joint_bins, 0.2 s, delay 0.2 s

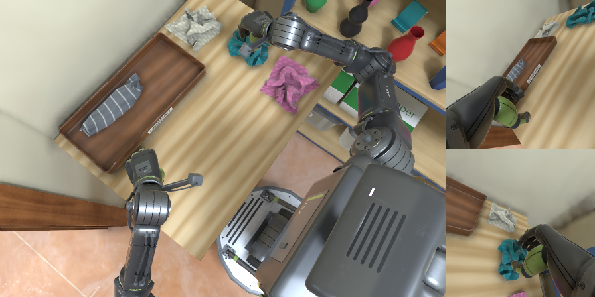R joints 29 60 -14 120 37 -93 52, 478 -389 135, 10 -4 -99, 90 -42 11, 35, tips 15 22 124, 21 72 125, 4 72 125, -13 72 122, -27 74 109. L joints 52 31 -43 123 46 -94 33, 452 75 141, 6 -3 -100, -86 50 -6, 35, tips 15 -22 125, 21 -72 126, 4 -72 125, -12 -72 122, -27 -74 109. Torso joints 381. Base. Camera 227 96 933, 14 -21 -97, -81 -59 1

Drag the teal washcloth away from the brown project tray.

122 128 128 130 119 120 143 87 128 128 128 128 128 128 128 128 128 128 128 128 128 128 128 128 128 128 128 128 128 128 92 128 128 128 128 128 128 128 128 128 128 128 128 128 128 128 128 128 128 128
